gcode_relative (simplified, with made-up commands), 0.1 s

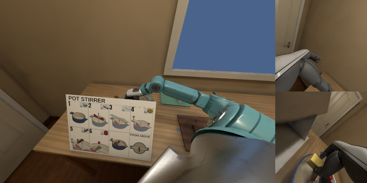R 465 -288 108, 22 9 -97, 77 59 23, 15, tips 15 25 124, 15 66 126, 7 44 65. L 531 160 523, 18 -88 -45, -98 -18 -3, 96, tips 15 12 123, 21 -106 124, 4 -106 125. Base. Head -40 40. Camera 117 -55 552, 58 -49 -64, -64 -76 0

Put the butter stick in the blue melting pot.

T1 G91 G1 X0.0 Y0.0 Z0.0 A0.0 B0.0 C0.0 S0.0
